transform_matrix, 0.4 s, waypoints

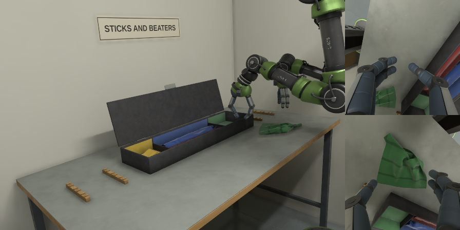R 400 -198 948, -2 3 -100, -63 78 4, 110, tips 0 -64 146, 12 63 147, -12 63 147. L 385 225 978, 0 0 -100, 94 34 0, 25, tips 0 22 146, 12 -20 147, -12 -20 147. Base. Camera -291 1261 1295, 72 -65 -24, -68 -72 -8
right matrix: -0.776 -0.630 -0.016 0.400 -0.630 0.775 0.035 -0.198 -0.009 0.037 -0.999 0.948; gripper: 0.110; thumb: 0.000 -0.064 0.146; index: 0.012 0.063 0.147; middle: -0.012 0.063 0.147
left matrix: -0.340 0.940 0.000 0.385 0.940 0.340 -0.005 0.225 -0.005 -0.001 -1.000 0.978; gripper: 0.025; thumb: 0.000 0.022 0.146; index: 0.012 -0.020 0.147; middle: -0.012 -0.020 0.147
base: 0.000 0.000 0.000

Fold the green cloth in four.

right matrix: -0.766 -0.643 0.001 0.401 -0.643 0.766 0.002 -0.249 -0.002 0.001 -1.000 0.963
left matrix: -0.325 0.946 0.004 0.386 0.946 0.325 -0.003 0.225 -0.005 0.002 -1.000 0.977; middle: -0.012 -0.021 0.147
